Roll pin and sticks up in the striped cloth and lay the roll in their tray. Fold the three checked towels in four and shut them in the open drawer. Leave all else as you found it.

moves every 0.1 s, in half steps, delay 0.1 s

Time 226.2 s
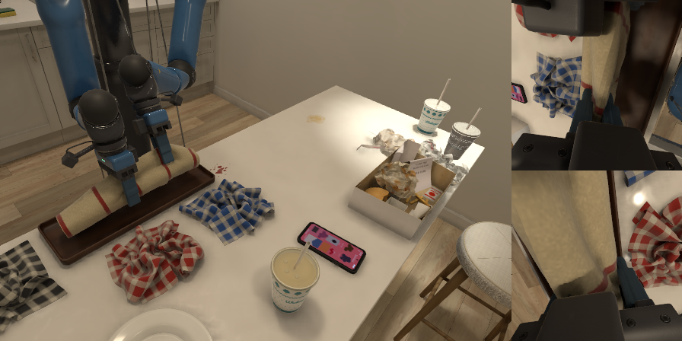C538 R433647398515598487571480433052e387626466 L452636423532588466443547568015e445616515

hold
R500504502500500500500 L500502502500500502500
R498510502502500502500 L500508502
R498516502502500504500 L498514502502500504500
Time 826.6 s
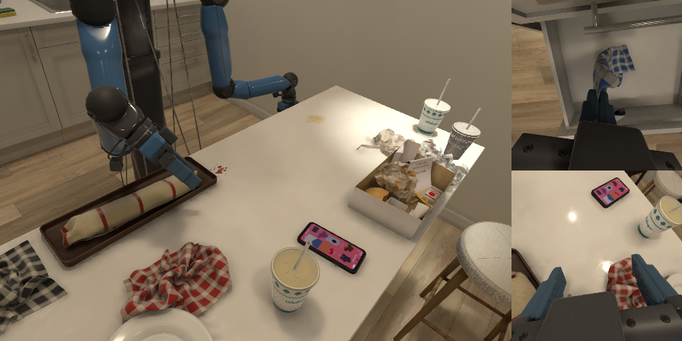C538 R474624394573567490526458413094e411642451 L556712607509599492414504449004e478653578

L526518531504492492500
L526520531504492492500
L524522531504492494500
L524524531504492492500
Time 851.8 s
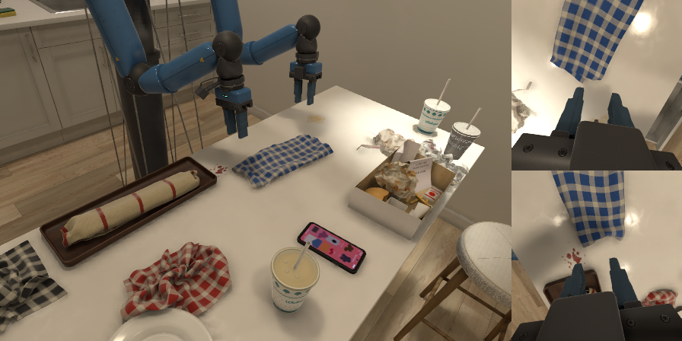C538 R497627447517597485569478431036e422608483 L550628506510597480422520560036e488609558

L501532488506508502500
L503550480510512501500
L503562478514514501500
L503564482514516503500
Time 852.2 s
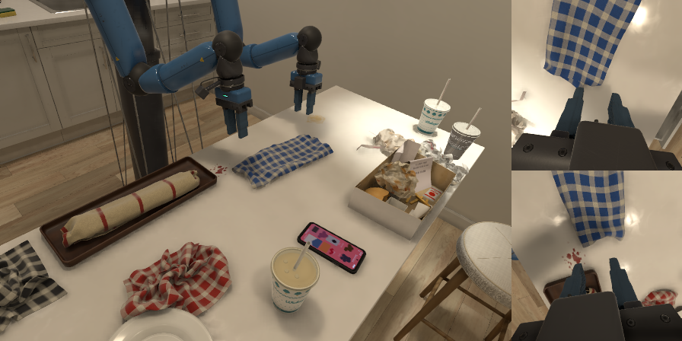C538 R497627447517597485569478431036e422608483 L551638502508599487427514567036e488609556

L503560486512516503500
L502554494510512501500
L498550498508508502500
R498498502 L498546500506506502500
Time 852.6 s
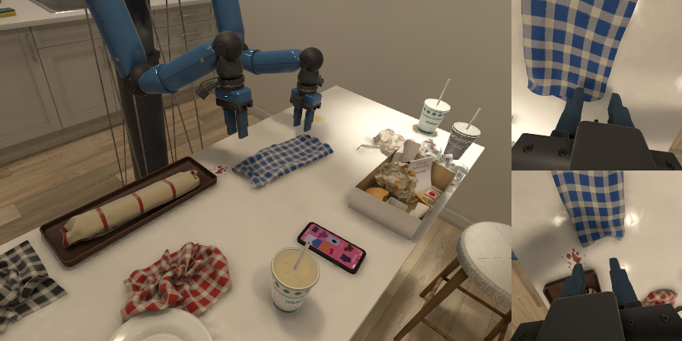C538 R497627447517597485569478431036e422608483 L551651500504600495434507575036e489608554

L498540500502502502500
L498530502502502502500
R500500500 L500520502
L500510500
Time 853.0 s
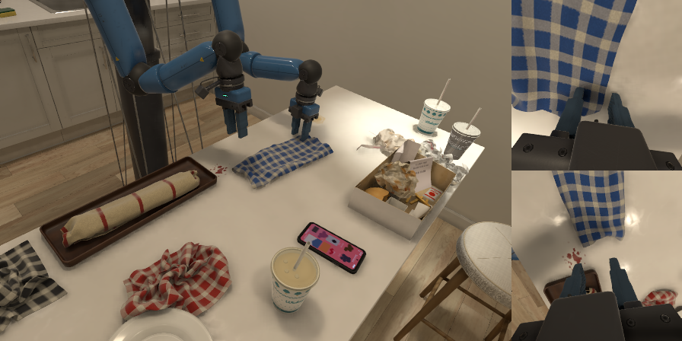C538 R496627448517597485569478431036e422608483 L551658500503600497436504576036e489608554

hold
hold
L500498500
L500500500
L500504500
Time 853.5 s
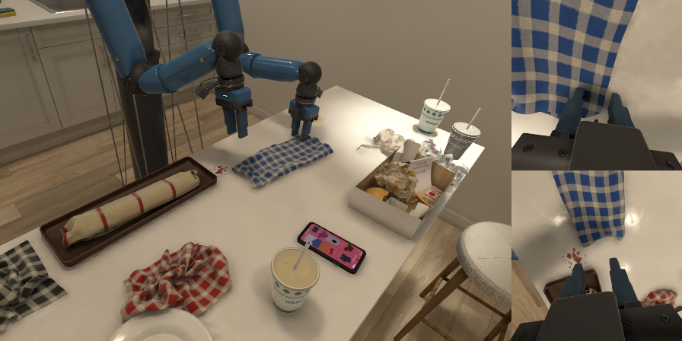C538 R496627448517597485569478431036e422608483 L551659500503600497435504576036e489608554

L500506500
L500508500
L500510500
L500512500500500502500
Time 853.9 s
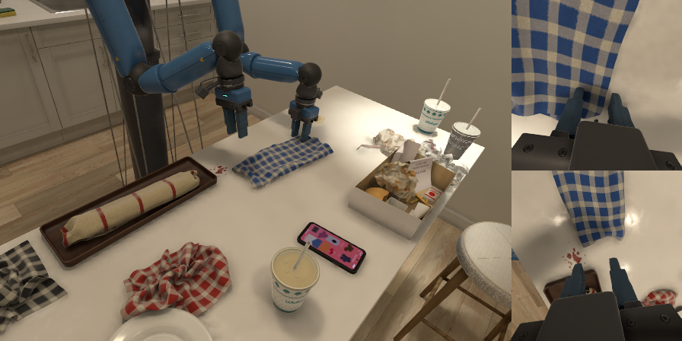C538 R496627448517597485569477431036e422608483 L551659500503600497435504576036e489608554

L500510500500500502495
hold
hold
hold
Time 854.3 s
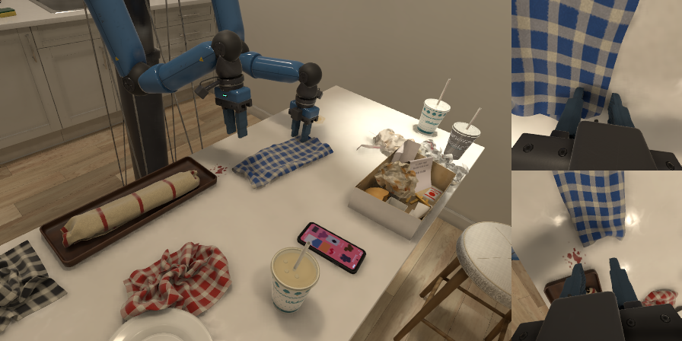C538 R496627448517597485569478431036e422608483 L551660500503600497435504576036e490608554

hold
L500508500
hold
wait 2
L498508502500500500497
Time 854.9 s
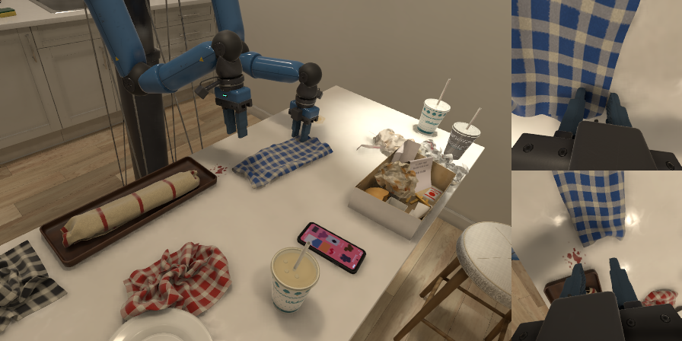C538 R496627448517597485569478431036e422608483 L551660500503600497435504576032e490608554

hold
L498508502502500502500
L498510502502500502495
hold
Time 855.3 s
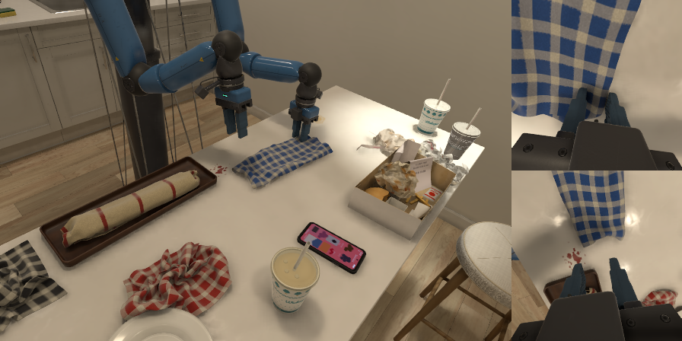C538 R496627448517597485569478431036e422608483 L551659500503600497435505576024e490608554

L498510502
hold
L498510502502500502495
hold
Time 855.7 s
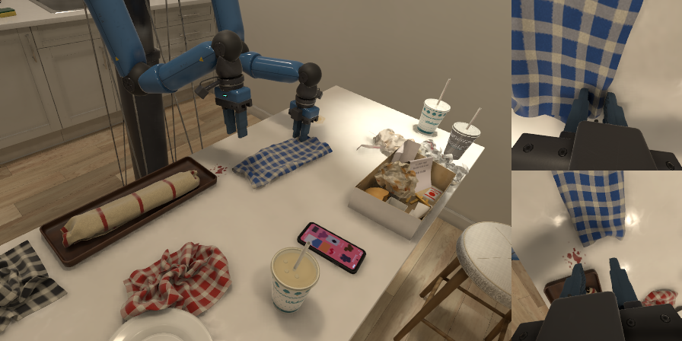C538 R496627448517597485569478431036e422608483 L552659500503600496435505576020e489608554

L498510502502500502497
hold
L496510504502500502495
hold
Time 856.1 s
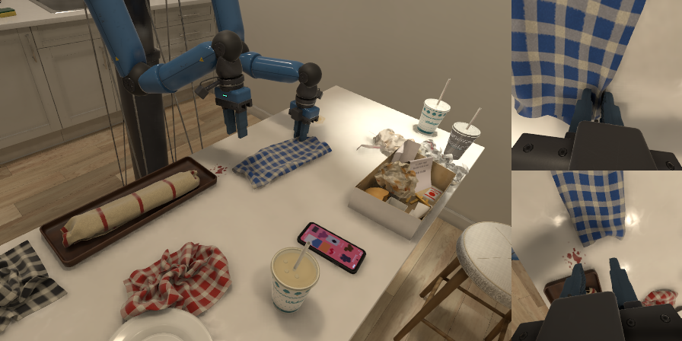C538 R496627448517597485569478431036e422608483 L552659500504600496435505576012e489608554

L496508504502500502497
hold
L498510502502500502497
hold
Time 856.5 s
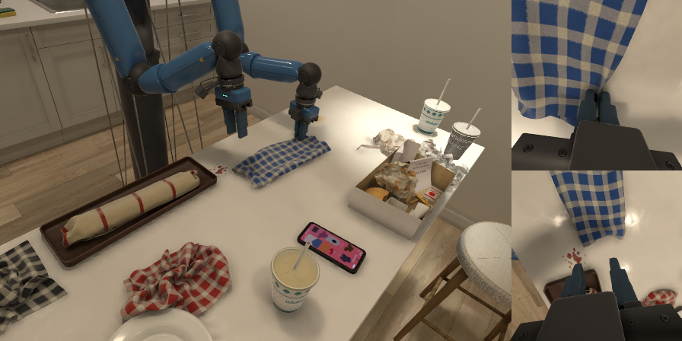C538 R496627448517597485569478431036e422608483 L552659500504600496435505576004e489608554

L498510504502500502497
hold
L498508502
hold
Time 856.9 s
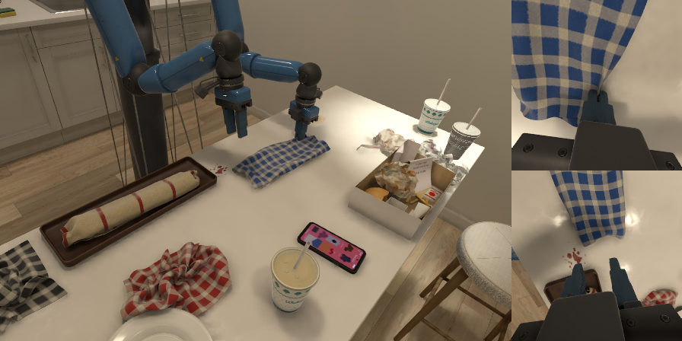C538 R496627448517597485569478431036e422608483 L551659500503600497435505576002e489608554

L498510502
L498510502500500502505
hold
hold
hold
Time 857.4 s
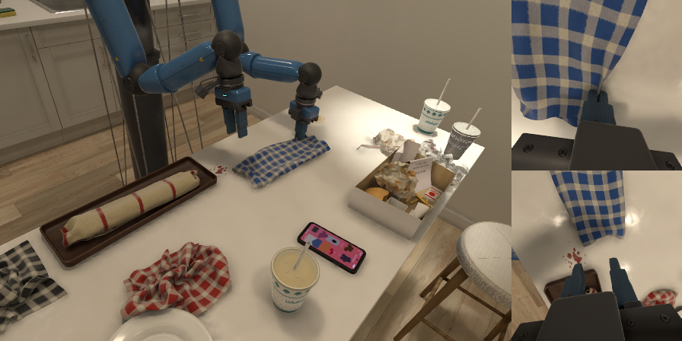C538 R496627448517597485569478431036e422608483 L551659500503600496435505576003e489608554

hold
hold
L500494500500500500500
L500484500
L506470494500500498500
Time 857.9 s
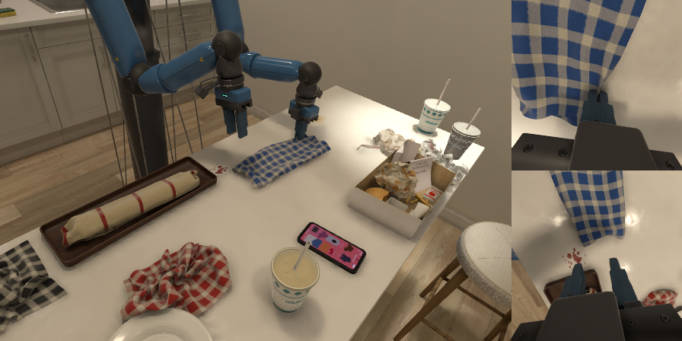C538 R496627448517597485569478431036e422608483 L551658500503600496435505576003e489608554

L507460490498500498500
L509454487496500496500
L511456485496500494500
L517458481496500494500
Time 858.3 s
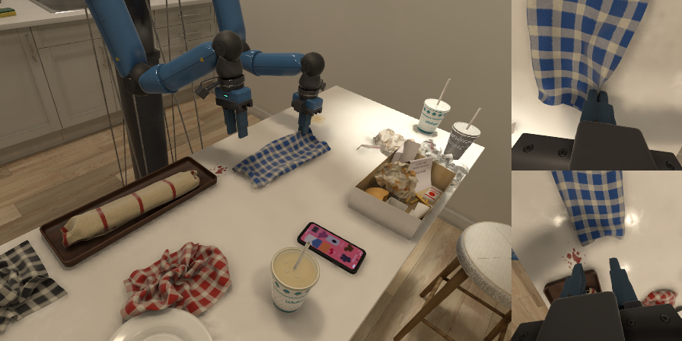C538 R496627448517597485569478431036e422608483 L554649497506600494436509576003e491607552

L521460477496500494500
L524462471494500494500
L524466469494500494500
L526472467494500494500
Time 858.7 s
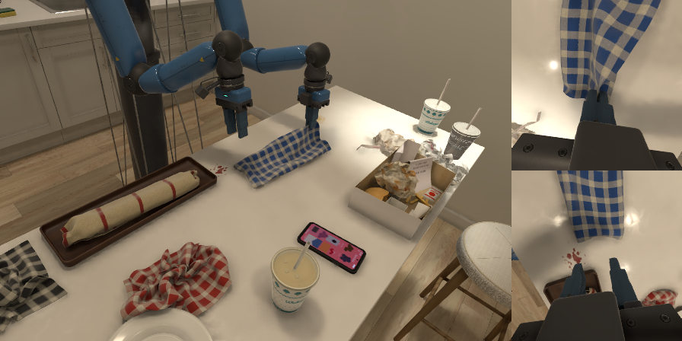C538 R497627448517597485569478431036e422608483 L559640491511599490436515575003e495605548

L526478467494500494500
L528482464496502494500
L528484462496504494500
L530488462496504494500
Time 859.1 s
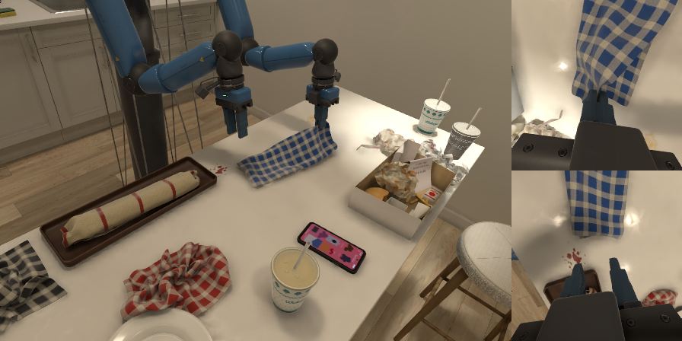C538 R496627448517597485569478431036e422608483 L565636483514598486438520576003e500601543

L530492460496502494500
L530494460496502494500
L530500462496502494500
L528508464496502494500
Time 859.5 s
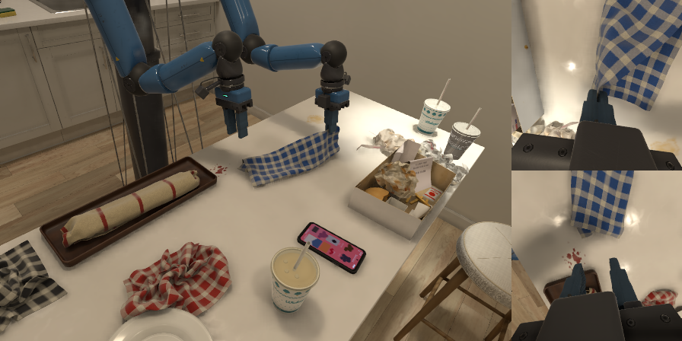C538 R497627448517597485569478431036e422608483 L571635475517597483440524576003e503598539

L526514467496504496500
L521514473498502496500
L515512481498500496500
L507506490
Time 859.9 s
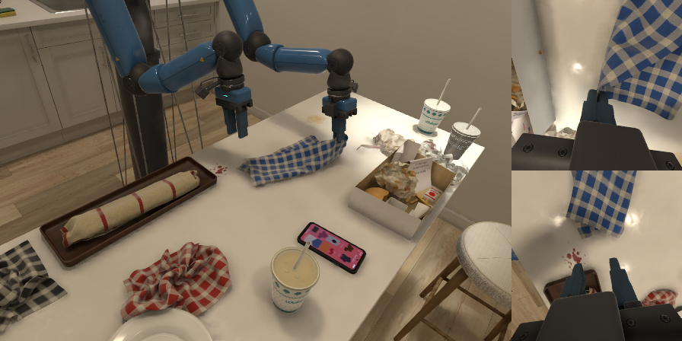C538 R497627448517597485569478431036e422608483 L577639468520596481442527577003e508593534

L502502498
hold
hold
hold
L494496508500500502500
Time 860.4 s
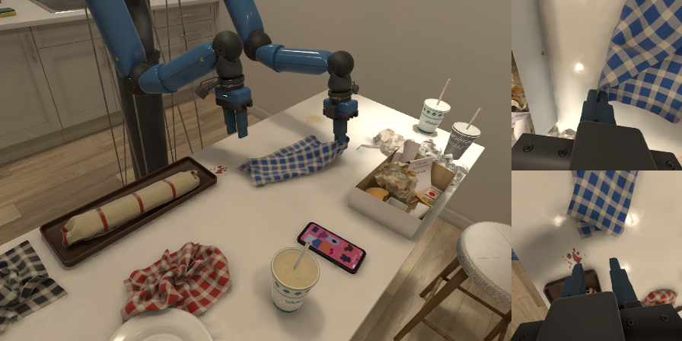C538 R496627448517597485569478431036e422608483 L577639468521596481442528576003e508593534

L489492519502500502500
L482492529502500504500
L476492537504498506500
L476494539504498506500
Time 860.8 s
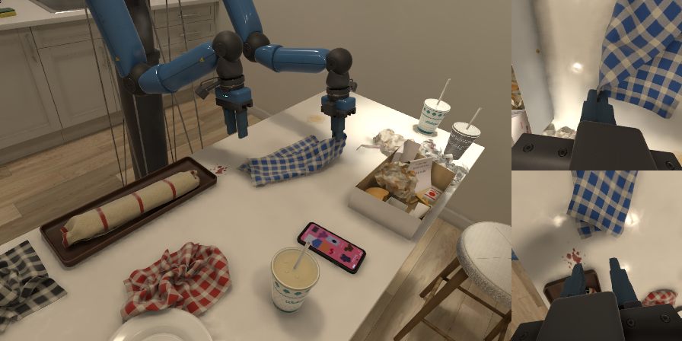C538 R497627447517597485569478431036e422608483 L574637473518597482441525577003e505596537

L478498537504498504500
L476508537504498506500
L476514537506496508500
L476520537506496508500
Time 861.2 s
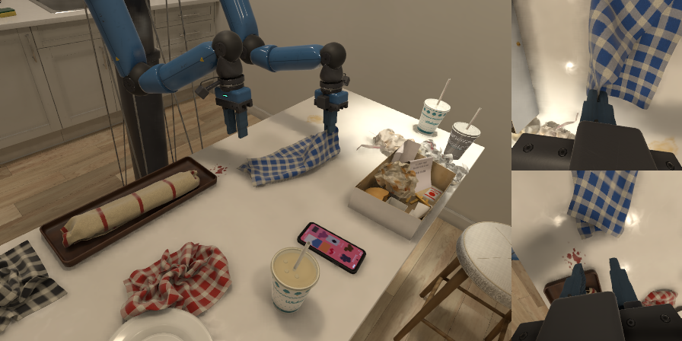C538 R496627448517597485569478431036e422608483 L569638481515598485439521576003e502600542

L476524535504498506500
L478526533504498506500
L480528533506498506500
L482530531506498506500
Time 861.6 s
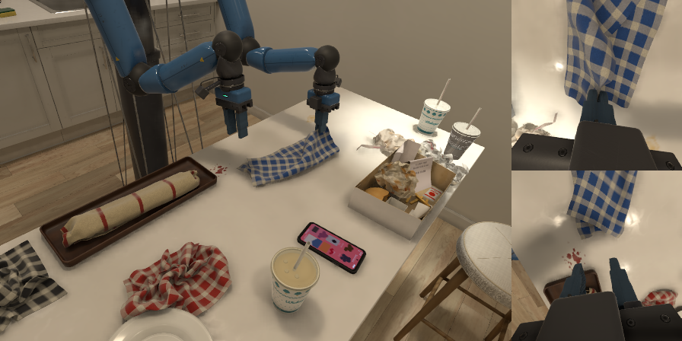C538 R496627448517597485569478431036e422608483 L564643489510599490436515576003e498603546

L482534529506500506500
L483536525506500506500
L485536519504500506500
L489532515504500506500
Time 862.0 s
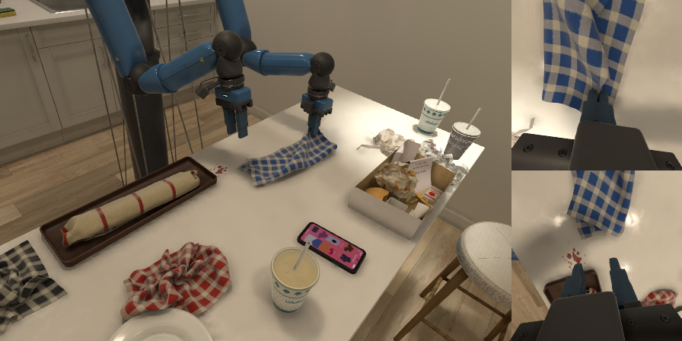C538 R496627448517597485569478431036e422608483 L560651495506600494435508576003e496605549

L491528511504500506500
L494522506
L498516504502500502500
hold
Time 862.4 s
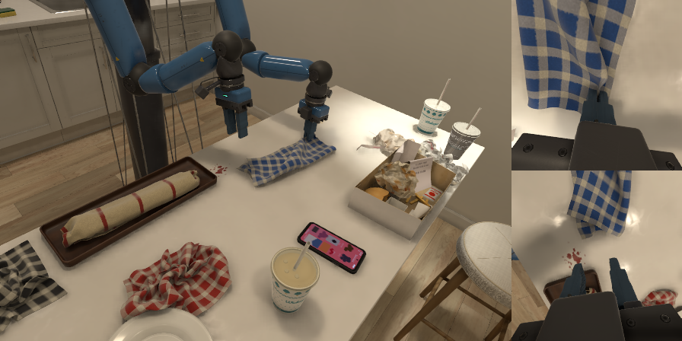C538 R496627448517597485569478431036e422608483 L558657497503600497435504576003e495605550

L500500500
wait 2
L498502500
L498508500
L500510500
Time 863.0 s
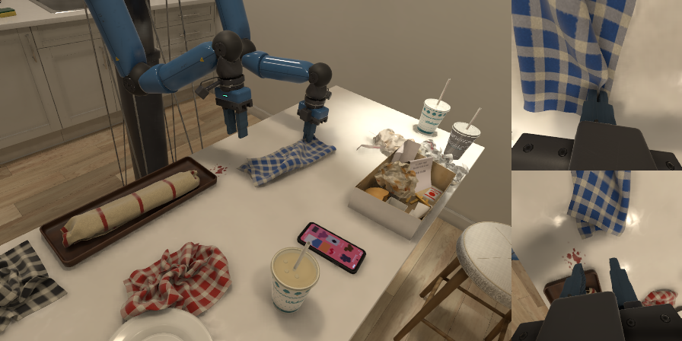C538 R496627448517597485569478431036e422608483 L558658497502600497435504576003e495605550

L500510500
L500510500
L500514500
hold
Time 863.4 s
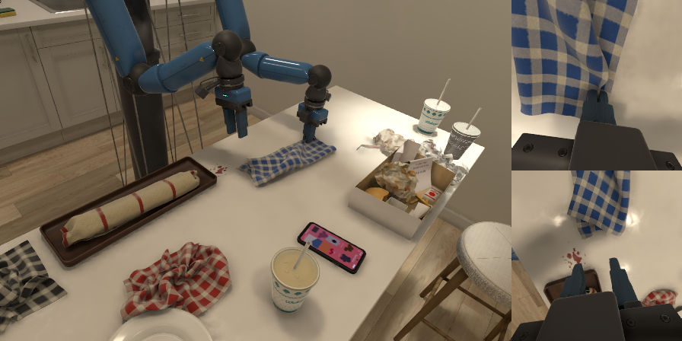C538 R496627448517597485569477431036e422608483 L558659497503600497435504576003e496605549

L500516500
hold
hold
R516512505502502502495
R529526510504504504500
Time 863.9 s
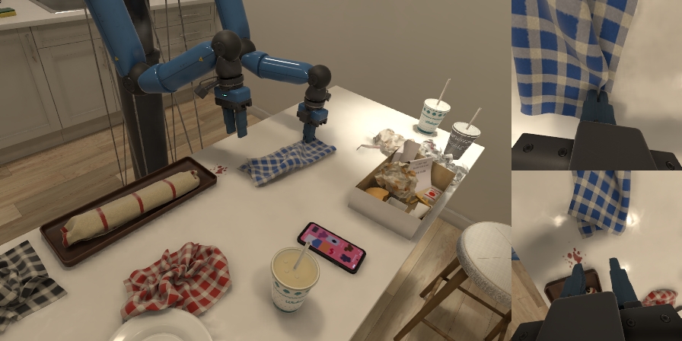C538 R496627448517597485569478431036e422608483 L558659497503600497435504576003e496605549

R541538518506508506500 L500514500
R547548523506510506500 L500512500
R547550521508510506495
R539550520508510506500
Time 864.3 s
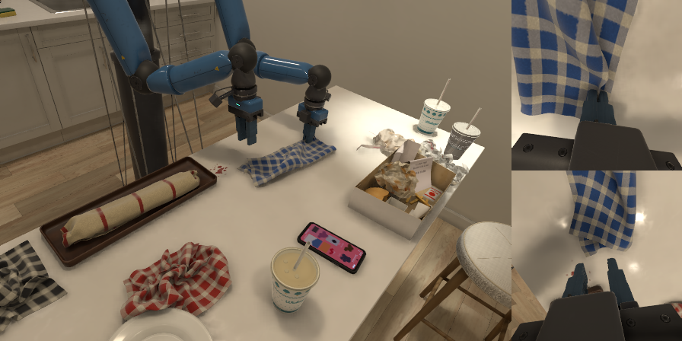C538 R506637453511599490564485425026e428605483 L558659497503600497435504576003e496605549

R531548518508510506495
R523548517508510506500
R517546515506508506495
R511546511506506504500
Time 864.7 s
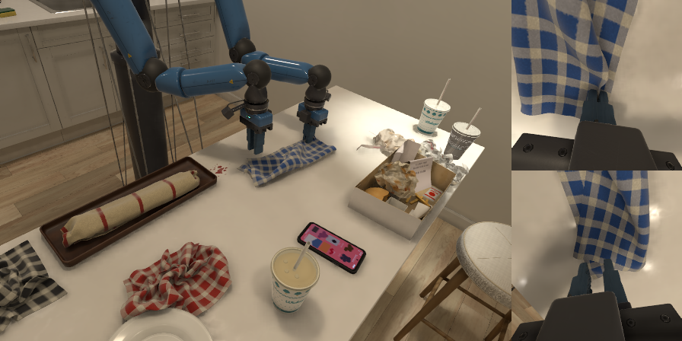C538 R511647456506600494560492420016e432604482 L558659497503600497435504576003e496605549

R509544510504504502495
R506542508504504502500
R504532506504504502497
R502522502502504502500
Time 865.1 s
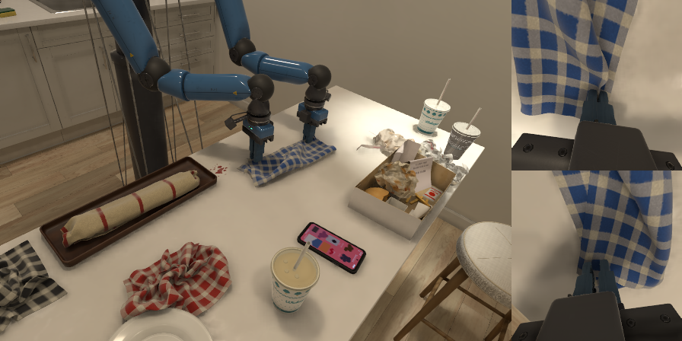C538 R512657459504600498557496418006e434603482 L558659497503600497435504576003e496605549

R502512500500502502497
hold
hold
hold
R502502500
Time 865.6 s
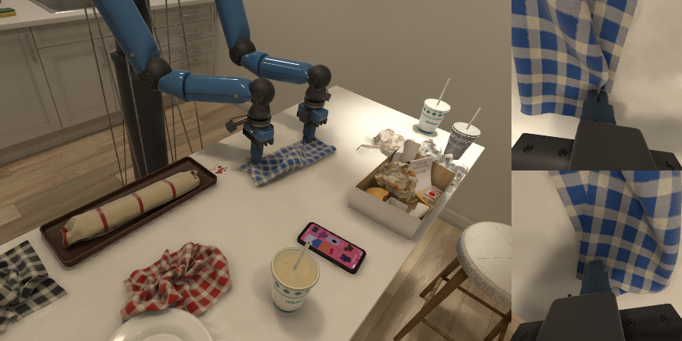C538 R512658459503600498556496417000e434603482 L558659497503600497435504576003e496605549

hold
R502504500
R502504498
R502506498
hold
R502504500
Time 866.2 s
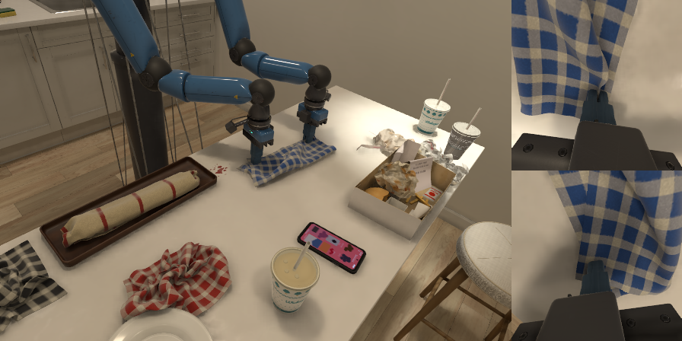C538 R512659459503600498556496417000e434603482 L558659497503600497435504576003e496605549

R502504498
R498504494500496500500
R493504488500490500500
R489504487500488500500
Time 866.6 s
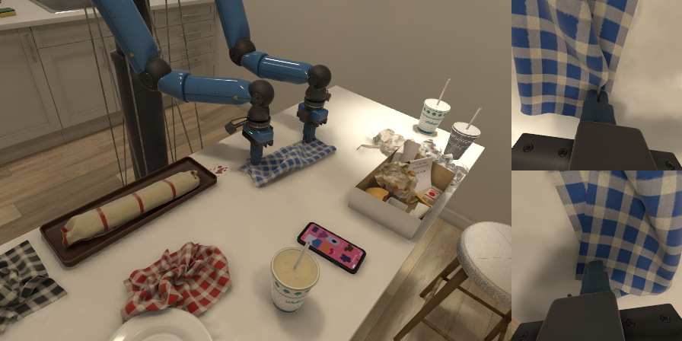C538 R511659458503600498559496419000e433603482 L558659497503600497435504576003e496605549

R489504485500488502500
R489504485500488502500
R491504484500488500500
R489506485500488500500
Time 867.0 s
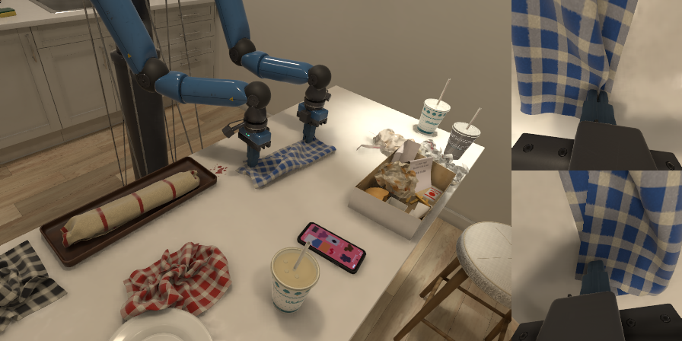C538 R509659455503600498566496425000e432604481 L558659497503600497435504576003e496605549

R489506485500490502500
R489506485498490502500
R489506485498488500500
R489506485500488500500 L500514500
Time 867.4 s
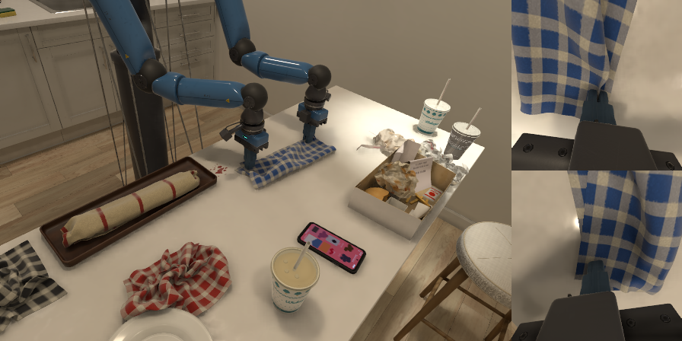C538 R507659453503600498571496430000e431604481 L558659497503600497435504576003e496605549

R489506485500488502500
R489508483500488502500
R489506483498488502500
R489506485498488502500
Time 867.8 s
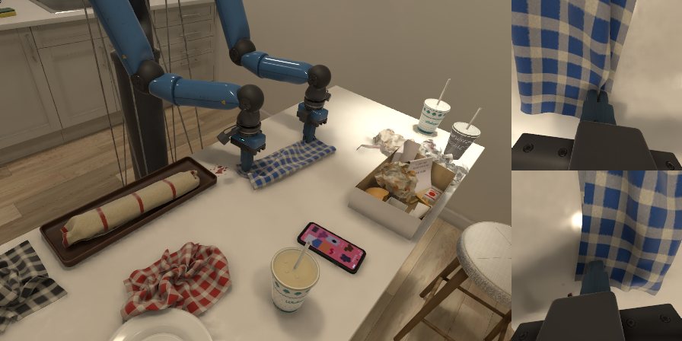C538 R504659450503600498578496438000e429605480 L558659497503600497435504576003e496605549

R489506485500488500500
R489506485500488500500
R489506485500490502500
R493506488500494502500
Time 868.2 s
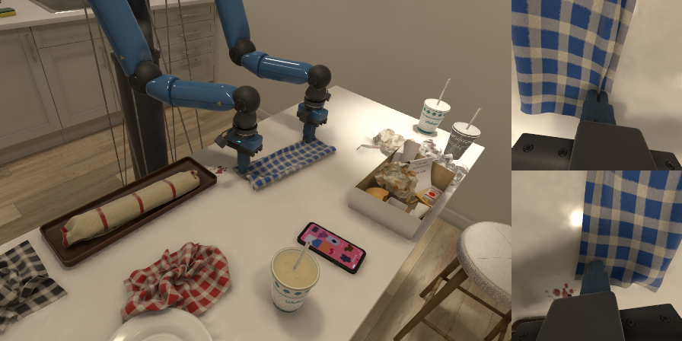C538 R502659447503600498583496445000e427605479 L558659497503600497435504576003e496605549

L500512500
hold
L500514500
L502502498
L502504500
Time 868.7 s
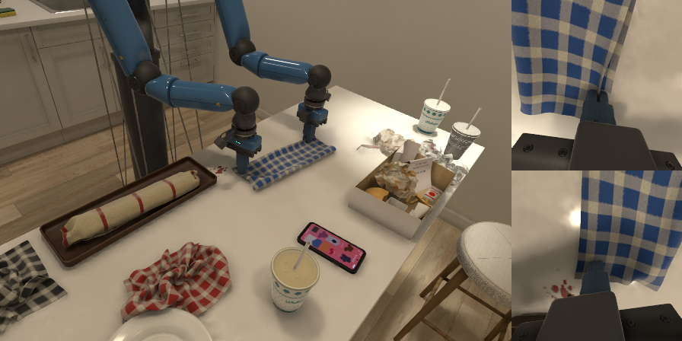C538 R502659447503600498584496446000e427605479 L558659497503600497435504576003e496605549

R500506498 L500506500500500500517
hold
L500504502
hold
